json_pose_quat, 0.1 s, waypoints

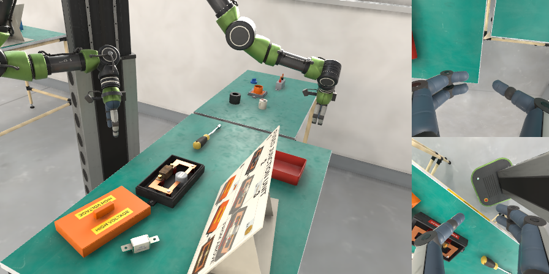R 153 -70 129, -1 0 -100, -96 27 0, 56, tips 0 -37 145, 12 36 146, -12 36 146. L 472 664 111, 0 0 -100, -48 88 0, 37, tips 0 28 129, 12 -27 131, -12 -26 131. Base. Camera 1146 -436 685, -69 54 -49, 59 81 6
{"right": {"position": [0.153, -0.070, 0.129], "rotation": [0.003, 0.603, -0.798, -0.001], "gripper": 0.056, "thumb": [0.000, -0.037, 0.145], "index": [0.012, 0.036, 0.146], "middle": [-0.012, 0.036, 0.146]}, "left": {"position": [0.472, 0.664, 0.111], "rotation": [0.001, -0.247, 0.969, 0.000], "gripper": 0.037, "thumb": [0.000, 0.028, 0.129], "index": [0.012, -0.027, 0.131], "middle": [-0.012, -0.026, 0.131]}, "base": [0.000, 0.000, 0.000]}

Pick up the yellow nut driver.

{"right": {"position": [0.182, 0.021, 0.129], "rotation": [0.000, 0.674, -0.739, 0.000], "index": [0.012, 0.035, 0.146], "middle": [-0.012, 0.035, 0.146]}, "left": {"rotation": [0.002, -0.244, 0.970, 0.000], "index": [0.012, -0.027, 0.130], "middle": [-0.012, -0.027, 0.131]}, "base": [0.000, 0.001, 0.000]}
